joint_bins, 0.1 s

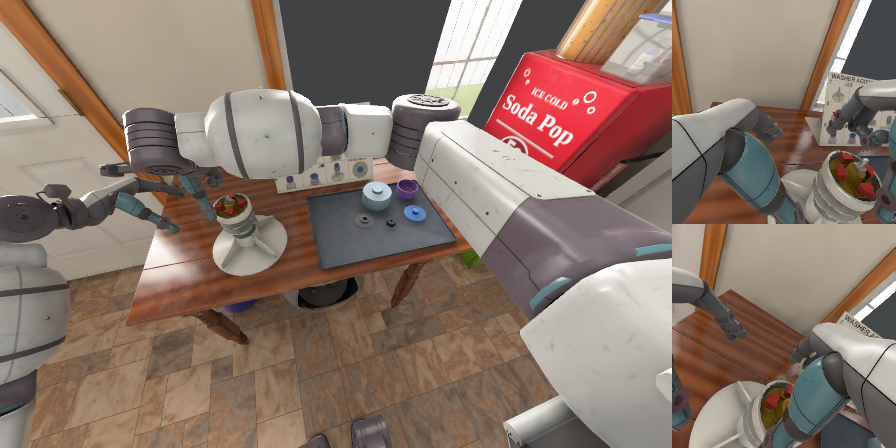R joints 107 14 -86 102 44 -95 90, 712 157 983, 1 0 -100, 99 -10 1, 86, tips 21 -14 152, 21 130 153, 9 55 92. L joints 43 37 0 108 68 -71 32, 722 267 959, 0 -70 -71, -100 -1 0, 119, tips 21 14 152, 30 -130 154, 6 -130 154. Torso joints 452. Base. Head -17 51. Camera 203 -23 1402, 60 -19 -78, -30 -95 0

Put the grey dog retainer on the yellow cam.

130 133 128 133 130 131 126 161 128 131 128 128 125 129 128 128 128 128 128 128 128 128 128 128 255 128 128 128 128 128 128 128 128 128 128 128 128 128 128 128
